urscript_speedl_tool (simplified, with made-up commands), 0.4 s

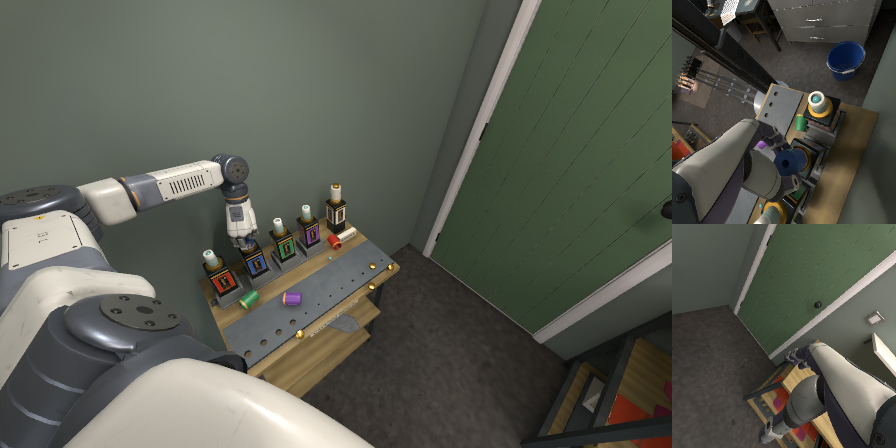R 586 373 -4, 0 100 0, 53 0 85, 96, tips 15 -12 123, 21 106 124, 4 106 125, -13 107 122, -28 104 102. L -279 537 504, -3 93 37, -10 -37 92, 35, tips 20 -22 124, 23 -72 125, 6 -71 125, -10 -42 56, -22 -42 51. Base. Head 32 44. Camera 765, 0 69 72, 100 0 0

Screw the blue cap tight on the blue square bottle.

right: speedl(in_tool([0.000, 0.000, 0.000, 0.00, 0.00, 0.00]), a=5)
right: rq_move(0)
right: set_thumb([0.000, 0.000, 0.000])
right: set_index([0.000, 0.000, 0.000])
right: set_middle([0.000, 0.000, 0.000])
right: set_ring([0.000, 0.000, 0.000])
right: set_little([0.000, 0.000, 0.000])
left: speedl(in_tool([-0.002, -0.003, 0.001, 0.02, 0.10, -0.31]), a=5)
left: rq_move(201)
left: set_thumb([-0.007, 0.001, 0.001])
left: set_index([0.000, 0.000, 0.000])
left: set_middle([0.000, 0.000, 0.000])
left: set_ring([0.000, 0.000, 0.000])
left: set_little([0.000, 0.000, 0.000])
set_base([0.000, 0.000, 0.000])
set_head([0.00, 0.00])
